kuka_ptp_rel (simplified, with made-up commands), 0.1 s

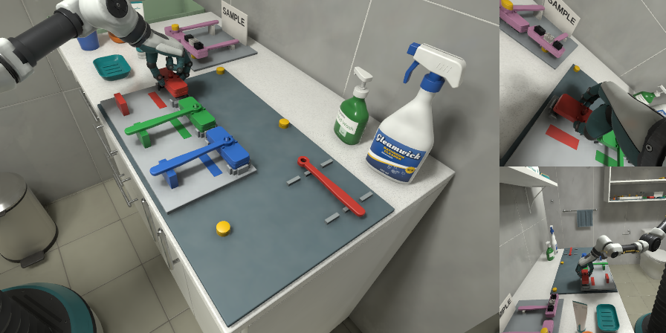R joints 47 2 53 -16 -64 29, 679 -296 71, 3 -1 -100, 89 -46 3, 32, tips 14 24 124, 23 71 125, 5 71 125, -10 43 56, -22 42 51. Torso joints 449. Base. Camera 131 -788 485, 63 30 -71, 46 -89 4

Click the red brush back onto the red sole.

PTP_REL {A1 -0.05, A2 -0.04, A3 -0.71, A4 -0.26, A5 0.60, A6 0.52}
GRIP(17.2)
